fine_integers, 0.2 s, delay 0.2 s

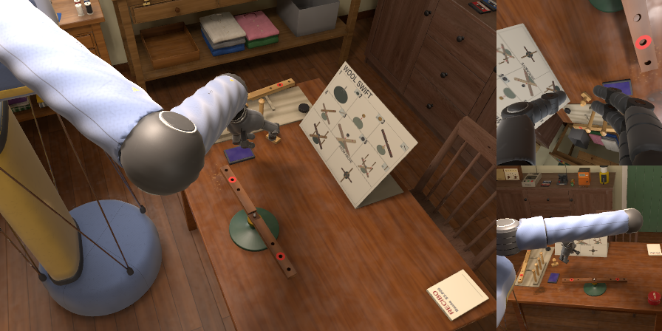R 675 -293 964, 47 19 -86, -83 42 -36, 46, tips 0 -35 177, 15 34 178, -15 33 178. Base. Camera 339 -1143 1917, 21 61 -77, 95 -32 1
67465,-29316,96441,-14604,21747,-1477,4572,0,-3471,17651,1517,3380,17829,-1517,3323,17812,0,0,0

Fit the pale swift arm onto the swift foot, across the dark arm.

70804,-19194,97177,-11558,23129,-54,4588,0,-3521,17644,1517,3444,17823,-1517,3330,17806,-1,4,4
